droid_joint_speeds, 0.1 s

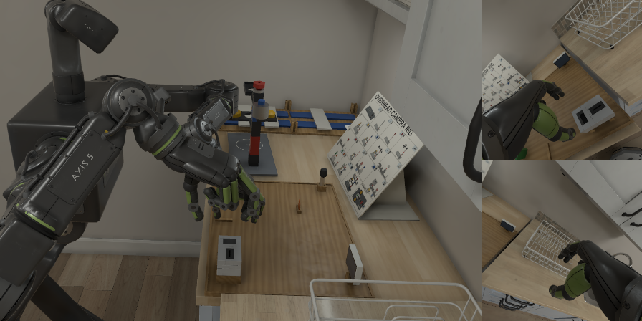R joints 120 87 -70 122 88 -96 39, 367 -384 1252, 17 -2 -99, 98 -10 17, 59, tips 15 10 124, 24 84 125, 6 84 125, -10 41 66, -21 39 60. L joints 91 7 -86 112 55 -100 98, 405 -71 1035, 0 0 -100, -100 5 0, 72, tips 15 -3 124, 24 -90 125, 6 -90 125, -10 -40 66, -21 -40 59. Torso joints 451. Base. Camera 361 -1005 1667, 4 89 -46, 100 -2 5

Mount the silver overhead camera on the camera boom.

[-0.01, 0.00, -0.01, 0.02, -0.01, 0.01, 0.02, 0.38, 0.000, 0.000, 0.000, 0.000, 0.000, 0.000, 0.000, 0.000, 0.000, 0.000, 0.000, 0.000, 0.000, 0.000, 0.000, -0.17, -0.39, -0.28, -0.32, -0.20, 0.05, 0.26, 0.25, 0.000, 0.000, 0.000, 0.000, 0.000, 0.000, 0.000, 0.000, 0.000, 0.000, 0.000, 0.000, 0.000, 0.000, 0.000, 0.005, 0.000, 0.000, 0.00]
